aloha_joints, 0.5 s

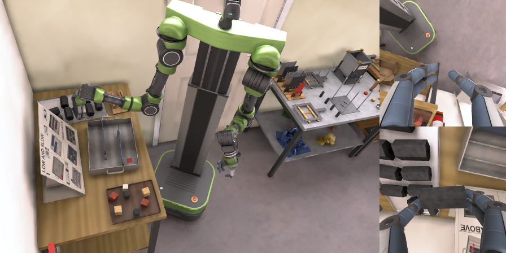R joints 64 6 107 -38 -85 -112, 232 -683 128, 9 -21 -97, 69 72 -9, 73, tips 0 -45 145, 12 46 146, -12 46 146. L joints -14 -21 140 -36 -97 -128, 340 221 156, 0 0 -100, 64 77 0, 21, tips 0 20 146, 12 -18 146, -12 -19 147. Torso joints 708. Base. Camera 1253 71 1484, -65 -6 -76, -27 95 16
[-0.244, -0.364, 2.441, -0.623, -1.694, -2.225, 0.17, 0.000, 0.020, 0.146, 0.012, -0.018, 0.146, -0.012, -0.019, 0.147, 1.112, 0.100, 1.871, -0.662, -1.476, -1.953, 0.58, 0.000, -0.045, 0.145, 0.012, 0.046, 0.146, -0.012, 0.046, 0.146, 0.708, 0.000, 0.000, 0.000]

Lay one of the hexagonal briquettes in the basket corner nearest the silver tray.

[-0.244, -0.364, 2.441, -0.622, -1.694, -2.226, 0.16, 0.000, 0.020, 0.146, 0.012, -0.019, 0.146, -0.012, -0.019, 0.147, 0.810, -0.048, 2.006, -0.849, -1.854, -1.551, 0.46, 0.000, -0.025, 0.143, 0.012, 0.027, 0.145, -0.012, 0.027, 0.145, 0.708, 0.000, 0.000, 0.000]
